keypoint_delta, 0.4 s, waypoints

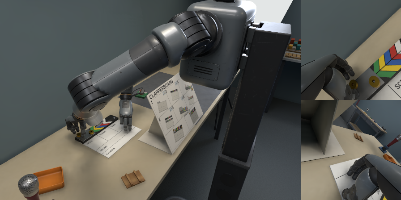R -87 691 956, 0 100 0, 1 0 -100, 34, tips 17 22 124, 26 73 125, 6 72 124, -13 40 66. L -317 670 854, 2 100 -1, 77 -2 -63, 34, tips 17 -21 123, 26 -71 124, 6 -72 125, -13 -40 65. Base. Camera 711, 2 49 87, 100 -4 0

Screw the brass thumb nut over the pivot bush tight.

R501506503501501501501500492t501499500i500499500m500500500r500500500 L498502500504501546491500455t500500500i500500500m500500500r500500501 B500500500
